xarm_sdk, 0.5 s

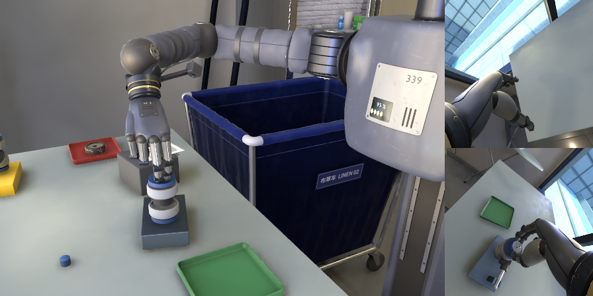R 525 -191 142, 0 -1 -100, 29 96 -1, 20, tips 15 28 124, 24 62 125, 7 63 125, -10 40 63, -21 39 57. L 466 362 229, 0 0 -100, -100 0 0, 96, tips 15 12 123, 21 -106 124, 4 -106 125, -13 -107 122, -28 -104 102. Base. Camera 764 430 465, -48 -79 -39, -85 52 -1
right.set_servo_cartesian([525.3, -191.4, 142.5, -179.6, -0.1, 163.1])
right.set_gripper_position(176)
right.move_thumb(14.6, 27.9, 124.2)
right.move_index(24.3, 62.4, 124.9)
right.move_middle(6.7, 63.2, 125.3)
right.move_ring(-9.7, 40.1, 63.1)
right.move_little(-20.8, 39.0, 56.8)
left.set_servo_cartesian([465.9, 362.1, 229.4, 180.0, 0.0, -90.0])
left.set_gripper_position(850)
left.move_thumb(15.0, 12.0, 123.1)
left.move_index(21.1, -105.7, 124.2)
left.move_middle(4.0, -106.2, 125.3)
left.move_ring(-12.6, -106.9, 121.5)
left.move_little(-28.2, -104.4, 102.2)
base.move(0.0, 0.0, 0.0)

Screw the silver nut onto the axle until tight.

right.set_servo_cartesian([525.4, -190.9, 142.7, -179.7, 0.0, 114.7])
right.set_gripper_position(38)
right.move_thumb(16.6, 43.3, 119.2)
right.move_index(22.3, 55.3, 122.9)
right.move_middle(5.6, 53.7, 121.3)
right.move_ring(-9.6, 40.0, 58.2)
right.move_little(-20.5, 39.0, 52.8)
left.set_servo_cartesian([466.2, 362.5, 229.0, 180.0, 0.0, -90.0])
